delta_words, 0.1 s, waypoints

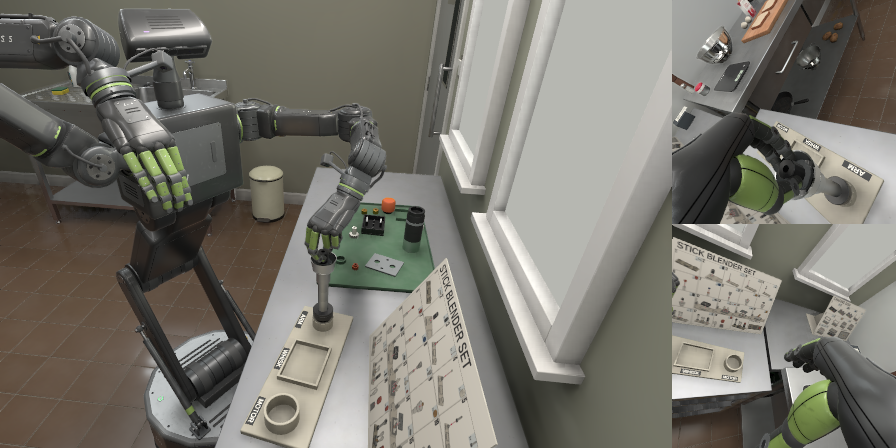R -265 278 566, 0 100 0, 78 0 -63, 96, tips 15 -12 123, 21 106 124, 4 106 125, -13 107 122, -28 104 102. L -9 494 710, 0 100 -2, 70 2 71, 13, tips 19 -33 124, 24 -63 125, 5 -59 123, -10 -42 56, -22 -42 51. Base. Camera 721, 2 51 86, 100 -3 0

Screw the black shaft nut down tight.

R right 2 near 1 L down 15 away 2 tipaway 1 cw 14 tipright 1 close 12t499474489i498514495m500510496r500500500l500500500 B500500500
